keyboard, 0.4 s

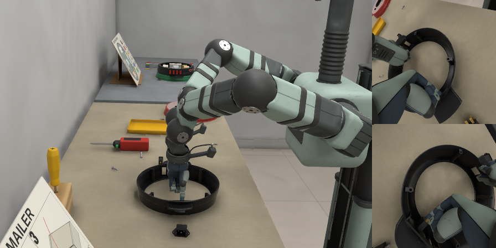R 1 581 1182, -5 77 64, 5 64 -76, 0, tips 18 37 68, 15 41 105, 5 37 62, -8 34 55. L 13 566 991, 4 88 -47, 7 -47 -88, 0, tips 18 -37 67, 15 -39 104, 5 -37 62, -9 -34 56. Base. Camera 611, 2 33 94, 100 -5 0

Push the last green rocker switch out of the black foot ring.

R> a1 w18 L> index 0 -1 1
